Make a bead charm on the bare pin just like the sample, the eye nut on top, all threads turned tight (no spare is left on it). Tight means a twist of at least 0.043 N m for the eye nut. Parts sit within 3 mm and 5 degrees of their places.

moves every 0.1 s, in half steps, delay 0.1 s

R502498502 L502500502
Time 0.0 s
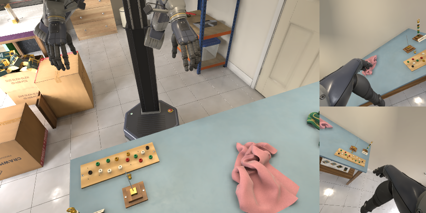C544 R401592422500600500505500400096t515488623i521606624m504606625r487607622l472604602e350588487 L512594407496600491462507592096t515512623i521394624m504394625r487393622l472396602e484603482

B503500504
B510498513
B520497526
B530496538
B538495548
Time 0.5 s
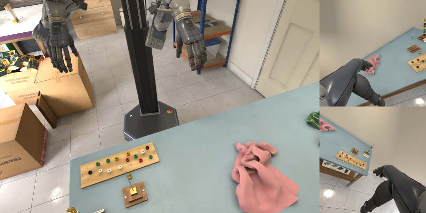C544 R409592411501600500512500401096t515488623i521606624m504606625r487607622l472604602e354588471 L520594405497600491455507589096t515512623i521394624m504394625r487393622l472396602e488603476

B544495556
B549495562
L504498504 B551495565
B551495566
B549495564
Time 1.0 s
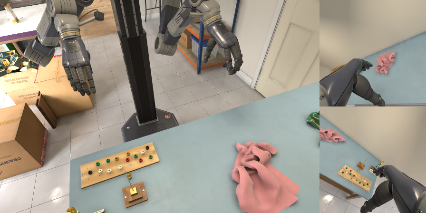C544 R437593379500600501533501406096t515488623i521606624m504606625r487607622l472604602e367588432 L547594396499600491437507578096t515512623i521394624m504394625r487393622l472396602e498603462

B546495559
B540495551
B533496542
B524497531
B514498519
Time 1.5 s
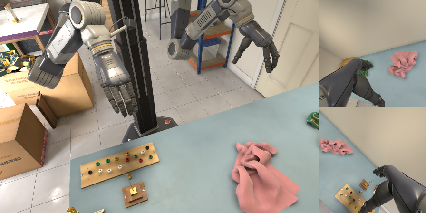C544 R469593356500600501551501414096t515488623i521606624m504606625r487607622l472604602e391588392 L573594394501600491423506564096t515512623i521394624m504394625r487393622l472396602e513603449

hold
hold
hold
hold
hold
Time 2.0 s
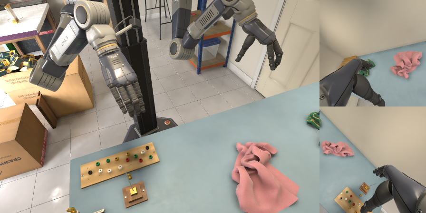C544 R471592355500600500553500415096t515488623i521606624m504606625r487607622l472604602e396588387 L575594396501600491422507562096t515512623i521394624m504394625r487393622l472396602e516603447

R504502498
hold
hold
hold
hold
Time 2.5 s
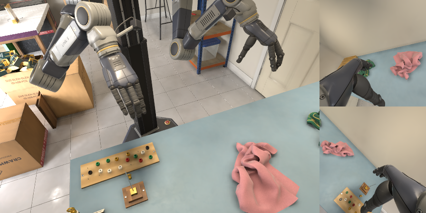C544 R472592355500600500553500415096t515488623i521606624m504606625r487607622l472604602e396588387 L576594395501600491422507562096t515512623i521394624m504394625r487393622l472396602e516603447

hold
Ri499500500m500490500r500497501
Ri497500500m500466493r500476499l501488505
Ri495500500m501445471r501442481l504457504
Ri495500500m502450457r502440455l507437481
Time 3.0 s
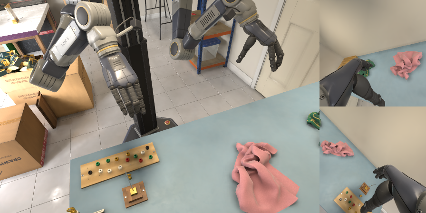C544 R472593355500600501553500415091t515488623i519606624m504583622r487591622l472597606e396588387 L576594395501600491422507562096t515512623i521394624m504394625r487393622l472396602e516603447

Rm502472461r503461449l506449456
Rm501492479r502489464l503477458
Rm501497492l500498475
Rm500500495r500500495l500501494
Rm500500496l501500498
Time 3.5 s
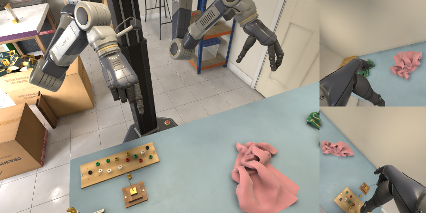C544 R472593355500600500553500415071t515488623i515605624m506543577r490540567l478539562e396588387 L576594395501600491422507562096t515512623i521394624m504394625r487393622l472396602e516603447

Rl501500498e516514503
Rl500501497e539540512
Rl500500498e557554519
R502498502l500500499e563552522
Re565544522
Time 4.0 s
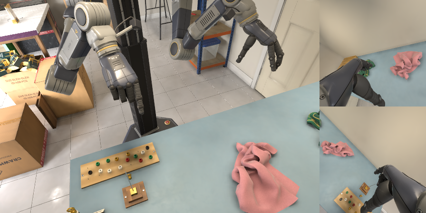C544 R472592355501600501553500415072t515488623i515605624m506544575r490540567l479539560e407598391 L576594395501600491422507562096t515512623i521394624m504394625r487393622l472396602e516603447

Re563538522
Re561532522
Re559528521
Re557524521
Re555518521
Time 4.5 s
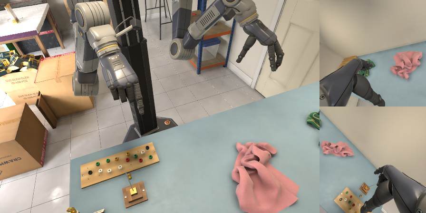C544 R472592355500600501553500415072t515488623i515605624m506544575r490540567l479539560e423606397 L576594395501600491422507562096t515512623i521394624m504394625r487393622l472396602e516603447

Re555514521
Re553512519
R500500504e537508514
hold
hold
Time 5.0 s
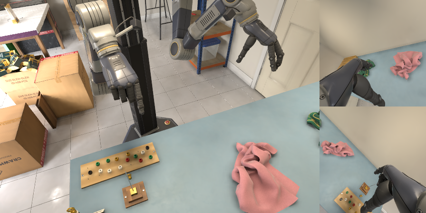C544 R472593355500600501553500415072t515488623i515605624m506544575r490540567l479539560e434609401 L576594395501600491422507562096t515512623i521394624m504394625r487393622l472396602e516603447

hold
hold
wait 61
R498508504502504494500t500505502i500490502
R494520506505508486500t500512502i500483502
R492530508505510484500t500511501i500484501
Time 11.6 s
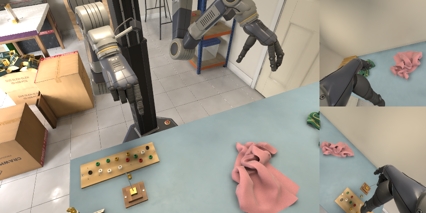C544 R472595355505600502550500413062t515493624i515596626m506544575r490540567l479539560e433611405 L576594395501600491422507562096t515512623i521394624m504394625r487393622l472396602e516603447

R491538512505510484500t500512500i500489500
R489548511505510484500t500509500i500489500
R489554513505508484500t500511500i500488500
R489558513505508482500t500511500i500489500
R489562513505510484500t500510500i500488500
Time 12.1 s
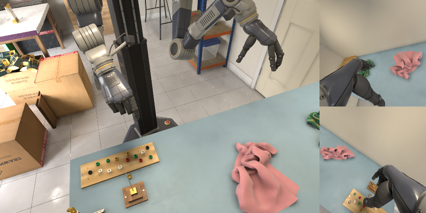C544 R470608358521598507542497409035t515510625i515577626m506544574r490540567l479539560e429618425 L576594395501600491422507562096t515512623i521394624m504394625r487393622l472396602e516603447

R489562515505510484500t500510500i500492500
R489562515505510484500t500509500i500494500
R489562513505510484500t500510500i500496500
R489562513505510484500t500502499i500495499
R489562515507508484500t501516496i502481495m500500498r500501498l500501498
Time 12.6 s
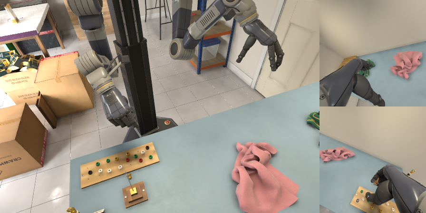C544 R468624361535593509534496406018t515523625i515568626m506543574r490540567l479539560e428619443 L576594395501600491422507562096t515512623i521394624m504394625r487393622l472396602e516603447

R489562513507508484500t500502500i500498500m500501500r500501500l500501500
R491562514505510484500t501514497i502489497m500500498r500501498l500500499
R491562514505510484500t499497501i498510502m500500501r500500501l500500501
R495562514505510484500i499507501
R499564512505510484500t499494502
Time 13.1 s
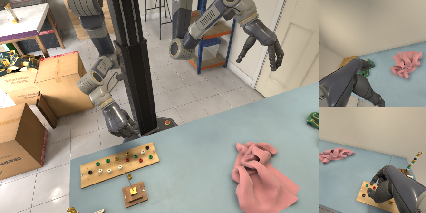C544 R466643365551586511524498403008t515530623i516563625m506544574r490540566l478539559e428616460 L576594395501600491422507562096t515512623i521394624m504394625r487393622l472396602e516603447

R503564512505510484500
R505560510505510484500
R510554509505508486500
R512548507505506488500
R514538507502504492500
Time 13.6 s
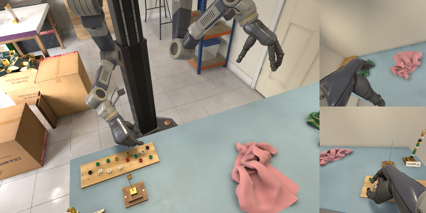C544 R468659367563577510516500401012t515527624i515565625m506544574r490540566l478539560e429615464 L576594395501600491422507562096t515512623i521394624m504394625r487393622l472396602e516603447

R512528505
R508514502
R502502502
hold
hold
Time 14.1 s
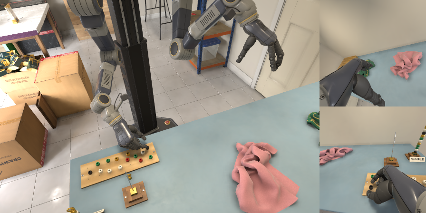C544 R470663367564576510515500401012t515527624i515565625m506544574r490540566l478539560e428615464 L576594395501600491422507562096t515512623i521394624m504394625r487393622l472396602e516603447

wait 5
R500500502
R502504500
R502508496
R502508496
R504508496
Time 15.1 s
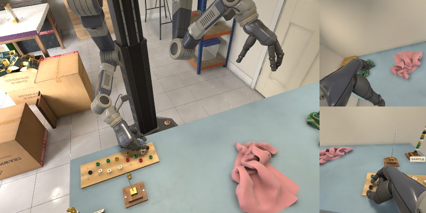C544 R471664367564576510515500401012t515527624i515565625m506544574r490540566l478539560e428615464 L576594395501600491422507562096t515512623i521394624m504394625r487393622l472396602e516603447

R504508496
R502508496
R502508498
R504508498
R502508498
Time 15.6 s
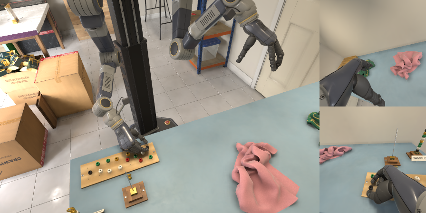C544 R472667365564576510515500401012t515527624i515565625m506544574r490540566l478539560e428616462 L576594395501600491422507562096t515512623i521394624m504394625r487393622l472396602e516603447

R500510498
R500510500
R500508502
R500510502
R500514502
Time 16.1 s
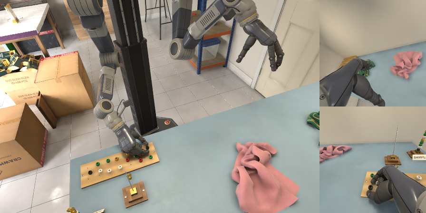C544 R472669365564576509515500401012t515527624i515565625m506544574r490540566l478539560e428616461 L576594395501600491422507562096t515512623i521394624m504394625r487393622l472396602e516603447

R500498502
hold
hold
hold
hold
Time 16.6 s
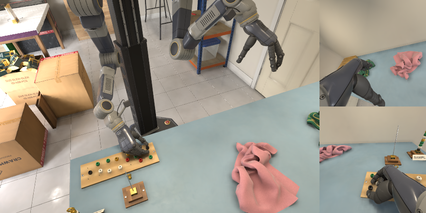C544 R472669364564577510515500401012t515528624i515565625m506544574r490540566l478539560e428616461 L576594395501600491422507562096t515512623i521394624m504394625r487393622l472396602e516603447

hold
hold
R500498504t500501500i500499500
R500496506t500506499i500497499m500500499r500500499l501500499
R500498504m500500497r500500497l501500498
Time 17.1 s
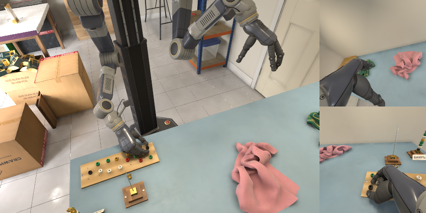C544 R472669365564576510515500401010t515529624i516564625m506544574r490540566l478539560e428616461 L576594395501600491422507562096t515512623i521394624m504394625r487393622l472396602e516603447

R500500502l501500497
R500502502i500499500m500500497r500500497
Rt500502501i500500501m500500502r500500502l500499502
hold
Rt500503501i500499501
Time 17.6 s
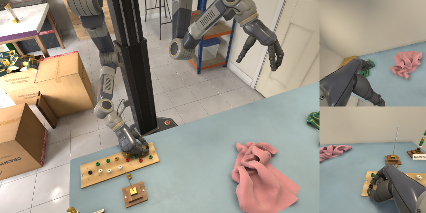C544 R472669365564576510515500401004t515534624i516563625m506544573r490540565l479539559e428616461 L576594395501600491422507562096t515512623i521394624m504394625r487393622l472396602e516603447

Rt500499500i500497500
Ri500496500
Rt500503499i500498499
Rt500508498i500497499m500500498r500500498l500501498
Ri500498499m500500497r500500497
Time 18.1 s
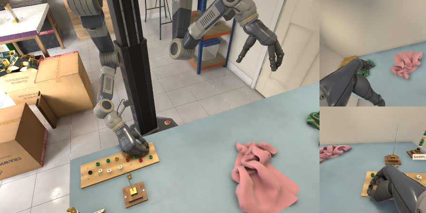C544 R472669365564576510515500401003t515534624i516561625m506544574r490540566l479539559e428616461 L576594395501600491422507562096t515512623i521394624m504394625r487393622l472396602e516603447

R500496502l501500497
R500488502t500505499m500500497r500500497l501500497
R498470500i501496499m500500497r500501498
R496454494500502500500t501504499
R489438479500512500500
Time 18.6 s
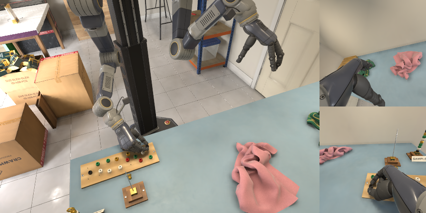C544 R472663364564576509514500401002t515536624i516562625m507544569r490541561l479539555e428616462 L576594395501600491422507562096t515512623i521394624m504394625r487393622l472396602e516603447

R482428461500520500500
R475428446500524500500
R470432436500526500500
R468434432500528500500
R470434432500528500500
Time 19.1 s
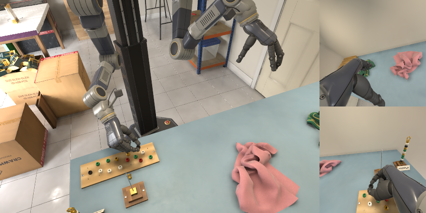C544 R465644349564576495492501400002t515536624i516562625m507544569r490541561l479539555e429618455 L576594395501600491422507562096t515512623i521394624m504394625r487393622l472396602e516603447

R470434434498528500500
R470434434498526500500
R474440430500526500500
R480448431500528500500
R491468441500528500500
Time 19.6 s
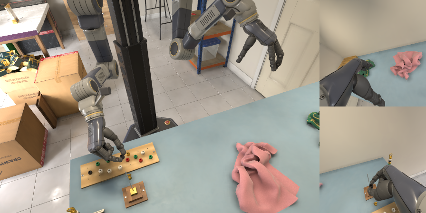C544 R457628328561576478466500406002t515536624i516562625m507544569r490541561l479539555e428619437 L576594395501600491422507562096t515512623i521394624m504394625r487393622l472396602e516603447

R501486454500526500500
R503494474498516500500
hold
hold
hold
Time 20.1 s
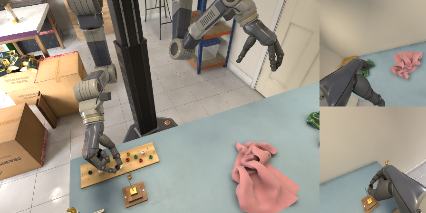C544 R458626321558576471455500411002t515536624i516562625m507544569r490541561l479539555e428619432 L576594395501600491422507562096t515512623i521394624m504394625r487393622l472396602e516603447

hold
hold
R512500499
R522500495
R524500495
R520500497
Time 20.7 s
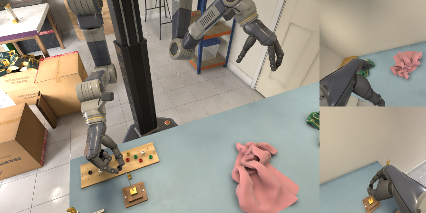C544 R461626320558576471455500411002t515536624i516562625m507544569r490541561l479539555e428619430 L576594395501600491422507562096t515512623i521394624m504394625r487393622l472396602e516603447

R512502499
R506504500
R502506500
R500508502
R500508502
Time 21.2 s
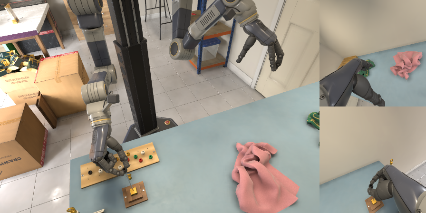C544 R463628320558576471455500411002t515536624i516562625m507544569r490541561l479539555e429619430 L576594395501600491422507562096t515512623i521394624m504394625r487393622l472396602e516603447

R500510502
R500518504
R500528504
R500546502
R500562502
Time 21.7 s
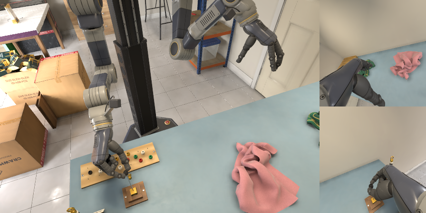C544 R463634320558576471455500411002t515536624i516562625m507544569r490541561l479539555e428619433 L576594395501600491422507562096t515512623i521394624m504394625r487393622l472396602e516603447

R500576502
R498582502
R498580504
R500570502
R500552502
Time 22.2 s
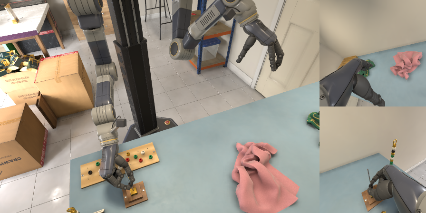C544 R463655320558576471455500411002t515536624i516562625m507544569r490541561l479539555e428619435 L576594395501600491422507562096t515512623i521394624m504394625r487393622l472396602e516603447

R498534502t501503499i500497499r500500499l500501500
R498518502t500501500i500499500r500500499l500501500
R500506502t500499500i500501500r500500501l500499500
Rt500498500i500502500r500500501l500499500
Rt500497500i500503500
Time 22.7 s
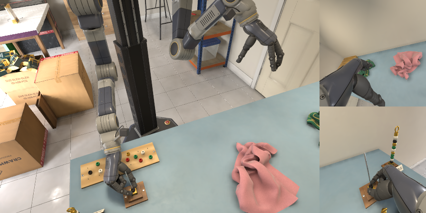C544 R463663320558576471455500411004t515535624i516563626m507544569r490541561l479539555e428619435 L576594395501600491422507562096t515512623i521394624m504394625r487393622l472396602e516603447

Rt500496500i500505500
Rt500494500i500503500m500500502r500500502l500500502
Ri499501500
R496498504m500500502
R479494513500498500500m500500502r500500502l501500502
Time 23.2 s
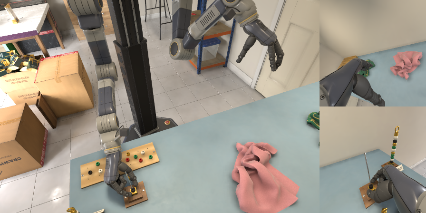C544 R463662320558576471455500411012t515528624i515567625m507544570r490541563l478539557e428619435 L576594395501600491422507562096t515512623i521394624m504394625r487393622l472396602e516603447

R462492528t500499500m500500502
R453494551500494498500m500500502l500500502
R450498571498490496500m500500502r500499501l500500501
R453502583498490496500
R459506584498490496500m499500502
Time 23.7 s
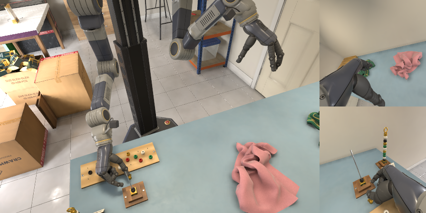C544 R452662332561575473459500409013t515527624i515567626m507544573r491540565l479539559e429618451 L576594395501600491422507562096t515512623i521394624m504394625r487393622l472396602e516603447

R468506570498488496500
R475504555498488496500
R486502529
R495500510
hold
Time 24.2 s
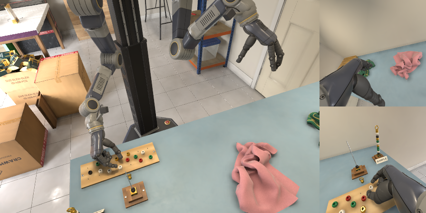C544 R445663347565573477467500406013t515527624i515567626m506544574r491540566l479539559e430616460 L576594395501600491422507562096t515512623i521394624m504394625r487393622l472396602e516603447

hold
R502510492t500501500i500499500
R505522484t501505499i501495499m500500498r500501499l500500499
R505526486t500501500i500499500m501500500r499500500l500500501
R502524494t500504499i500496499m500500499r500500499l500500499
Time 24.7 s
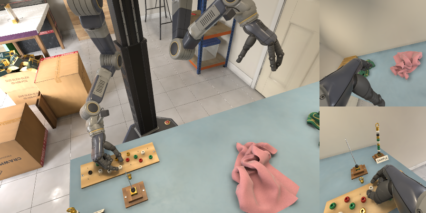C544 R446667344565573478467500406008t515530624i516564625m506543573r490540565l479539559e430617457 L576594395501600491422507562096t515512623i521394624m504394625r487393622l472396602e516603447

R500514500t500501500i500498500m500500501r500500501l500500501
R500506502t500503500i500496500
R500502502
R500500502t500503500i500496500
Rt500503500i500496500
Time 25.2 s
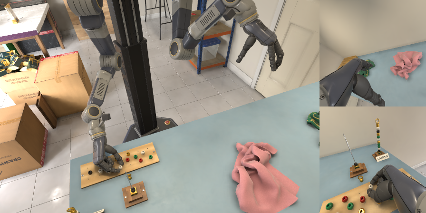C544 R446669344565573477467500406004t515532624i516561625m506543574r490540566l478539560e430617456 L576594395501600491422507562096t515512623i521394624m504394625r487393622l472396602e516603447

Rt500499500i500499500
R500500502t500503499i500497499m500500499r500500499l501500499
Rm500500497r500500497l501500497
Rt500505499i501496499
Rm500500497r500500497l500500497
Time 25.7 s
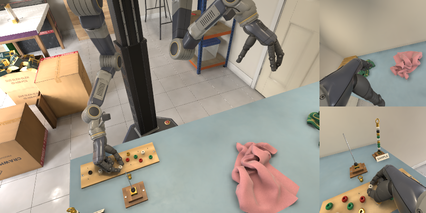C544 R446669344565573477467500406004t515533624i516559625m506544572r490540564l479539558e430617456 L576594395501600491422507562096t515512623i521394624m504394625r487393622l472396602e516603447

Rm500500497r500501498l500501498
R500494502r500501498
R500488502
R500472500
R500456498
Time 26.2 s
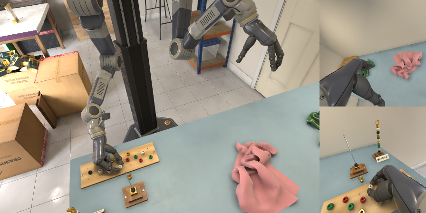C544 R446667344565573478467500406003t515533624i516559625m506544569r491541561l479540556e430617456 L576594395501600491422507562096t515512623i521394624m504394625r487393622l472396602e516603447

R505436490500502500500
R509422480500506500500
R514414469500506500500
R516414463500506500500
R518414461500506500500
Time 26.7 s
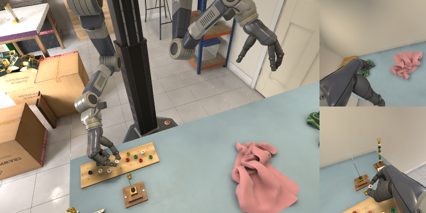C544 R449646337563573475463500407003t515533624i516559625m506544569r491541561l479540556e429618452 L576594395501600491422507562096t515512623i521394624m504394625r487393622l472396602e516603447

R518416459498506500500
R521422457498506500500
R524432457500506500500
R528454460500506500500
R528478466500506498500
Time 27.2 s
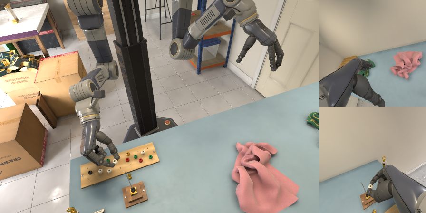C544 R455627324562573471457500410003t515533624i516559625m506544569r491541561l479540556e428619437 L576594395501600491422507562096t515512623i521394624m504394625r487393622l472396602e516603447

R517494481
R504498496498502500500
R500498504
hold
hold
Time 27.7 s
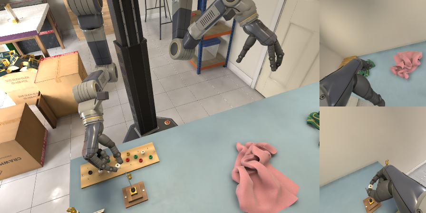C544 R458626322562573469455500411003t515533624i516559625m506544569r491541561l479540556e429619434 L576594395501600491422507562096t515512623i521394624m504394625r487393622l472396602e516603447

hold
R510500497
R521500491
R523498491
R518500493t501504499m500500499r499500499l500500499
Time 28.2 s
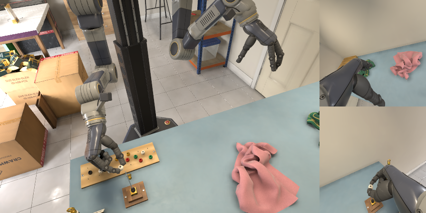C544 R461626320562573469455500411003t515533624i516559625m506544569r491541561l479540556e429619432 L576594395501600491422507562096t515512623i521394624m504394625r487393622l472396602e516603447

R512502497
R506506500
R502506502
R500506502
R498508502
